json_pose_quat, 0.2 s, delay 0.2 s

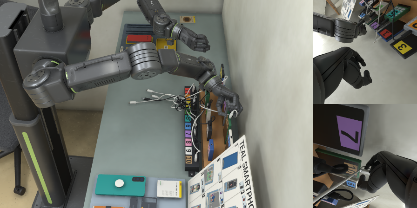R 655 -96 169, 9 -86 -50, 99 5 9, 8, tips 15 25 90, 15 55 91, 5 36 61, -8 34 55, -18 33 50. L 575 192 263, 96 23 -14, -23 97 -1, 6, tips 14 -26 90, 15 -53 92, 5 -37 62, -9 -34 55, -18 -32 50. Base. Camera 492 -991 1109, -7 70 -71, 99 11 0
{"right": {"position": [0.655, -0.096, 0.169], "rotation": [0.387, 0.614, 0.613, -0.313], "gripper": 0.008, "thumb": [0.015, 0.025, 0.090], "index": [0.015, 0.055, 0.091], "middle": [0.005, 0.036, 0.061], "ring": [-0.008, 0.034, 0.055], "little": [-0.018, 0.033, 0.050]}, "left": {"position": [0.575, 0.192, 0.263], "rotation": [0.652, -0.091, 0.749, 0.075], "gripper": 0.006, "thumb": [0.014, -0.026, 0.090], "index": [0.015, -0.053, 0.092], "middle": [0.005, -0.037, 0.062], "ring": [-0.009, -0.034, 0.055], "little": [-0.018, -0.032, 0.050]}, "base": [0.000, 0.000, 0.000]}

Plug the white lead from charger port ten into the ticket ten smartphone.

{"right": {"position": [0.654, -0.094, 0.173], "rotation": [0.389, 0.601, 0.622, -0.317], "gripper": 0.009, "thumb": [0.015, 0.024, 0.090], "index": [0.015, 0.056, 0.091], "middle": [0.005, 0.036, 0.063]}, "left": {"rotation": [0.652, -0.090, 0.749, 0.075], "index": [0.015, -0.053, 0.091], "little": [-0.018, -0.033, 0.049]}}
